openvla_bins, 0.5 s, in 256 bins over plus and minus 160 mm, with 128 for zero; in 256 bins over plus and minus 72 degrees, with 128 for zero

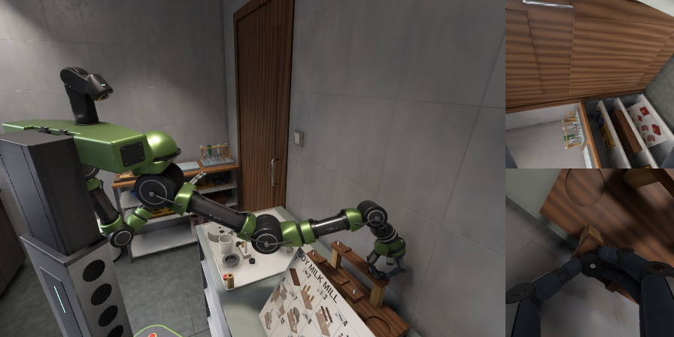R 447 363 812, 1 93 36, -93 -12 34, 18, tips 0 -16 142, 12 17 145, -12 19 145. L -297 127 1394, 67 6 74, -25 96 15, 126, tips 0 103 127, 12 -102 129, -12 -102 129. Base. Camera 805, -1 -93 -36

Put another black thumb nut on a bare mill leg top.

128 129 128 129 200 155 6 128 126 130 128 129 129 128 129 129 128 128 128 128 128 128 255 128 128 128 128 128 128 128 128 128 128 128 128
